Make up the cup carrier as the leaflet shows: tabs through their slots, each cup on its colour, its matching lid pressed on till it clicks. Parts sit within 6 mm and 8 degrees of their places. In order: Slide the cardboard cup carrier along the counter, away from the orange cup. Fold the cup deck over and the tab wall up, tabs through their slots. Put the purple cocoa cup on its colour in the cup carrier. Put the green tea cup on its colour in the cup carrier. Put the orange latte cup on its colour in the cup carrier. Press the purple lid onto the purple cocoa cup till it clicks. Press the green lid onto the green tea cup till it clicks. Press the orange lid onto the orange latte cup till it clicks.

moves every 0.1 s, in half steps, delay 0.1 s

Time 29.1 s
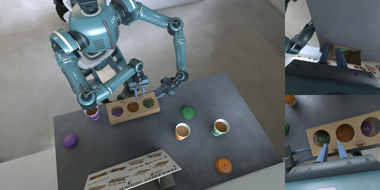C560 R494743386510594467405500470035e433692353 L517764401430569478530501405024e545692478

R500500500500500500540 L525434523498496493540
R500500500500500500540 L533424539493490478540
R500500500500500500536 L544426553487482464534
L553426561484478457500e510406614
L555428566487478455500e496410613
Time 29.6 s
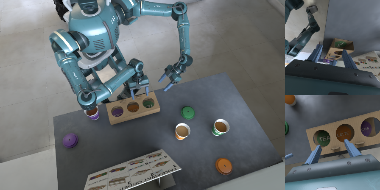C560 R494743386510594467405500470080e433692353 L527747410447578467539487409069e550678494

L555430566489478454500e484426610
L555430568491478454500e477446608
L556428570493478453500e472474608
L557428568495478453500e470494600
L559428569498478452500e470512591
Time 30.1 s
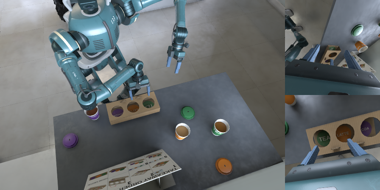C560 R494743386510594467405500470093e433692353 L542727427491588453545461420080e545662524

L560426571498478452500
L561424576502476451500
L561422576504476452500
L561422576506476452500
L561422578508476453500
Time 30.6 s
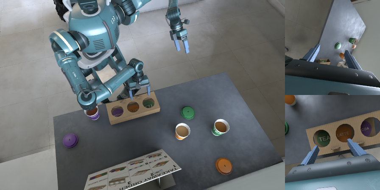C560 R494743386510594467405500470093e433692353 L557708446538581455539442429080e537666544

L558424579510476453500
L556426578512476454500
L551442573512480460500
L544458563511482466500
L527480538507488479500
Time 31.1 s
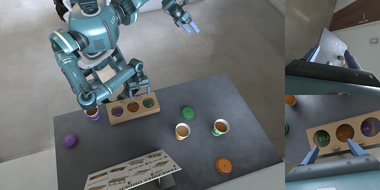C560 R494743386510594467405500470093e433692353 L571690465573561471527434430080e532672553

L511494515
hold
hold
B500500499
B502502492
B505504479
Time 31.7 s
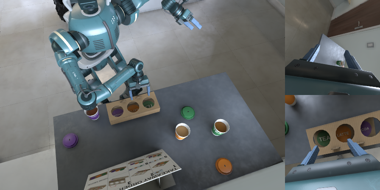C560 R494743386510594467405500470093e433692353 L574688468578557475526434430080e530674555

B509506464
B513508450
B516510439
B518512430
B519512425
